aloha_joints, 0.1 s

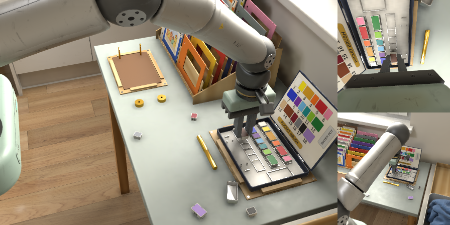R joints 24 63 33 81 -40 48 -68, 649 -41 38, 0 0 -100, -100 0 0, 18. Torso joints 541. Base. Camera 265 -644 726, 23 71 -67, 95 -30 0
[0.416, 1.092, 0.571, 1.408, -0.701, 0.844, -1.192, 0.17, 0.541, 0.000, 0.000, 0.000]

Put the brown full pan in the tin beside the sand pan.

[0.415, 1.097, 0.571, 1.403, -0.699, 0.849, -1.194, 0.15, 0.541, 0.000, 0.000, 0.000]
